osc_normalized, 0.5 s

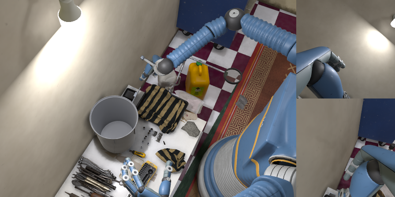R 814 -172 192, 42 28 -86, 8 -96 -28, 17, tips 27 45 198, 28 105 200, 11 70 120, -18 65 106. L 505 391 490, 53 -83 -17, -84 -48 -27, 154, tips 26 17 196, 37 -167 199, 7 -168 200, -22 -169 194. Camera 341 766 1829, 20 -43 -88, -89 -45 2

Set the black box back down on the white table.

done
